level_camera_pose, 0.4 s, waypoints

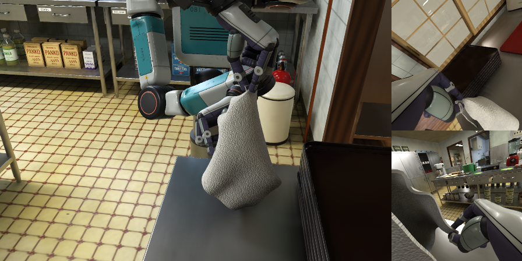R 40 421 624, 0 61 -79, -100 -6 -5, 0, tips 17 39 122, 22 56 121, 6 36 87, -9 31 78, -18 32 70. L 97 251 585, 0 100 0, -92 0 39, 0, tips 14 -39 122, 21 -55 121, 6 -34 79, -9 -30 71, -17 -31 63. Camera 1321, 0 51 86, 100 0 0
R510605406500561421400494495000t500500500i500500500m500500500r500500500l500500500 L524563396500600500408500539000t500500500i500500500m500500500r500500500l500500500

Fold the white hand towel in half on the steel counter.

R510605406501561421400494495000t500505498i499496499m500499500r500500499l500501501 Lt502496499i499503499r500500498l501500500
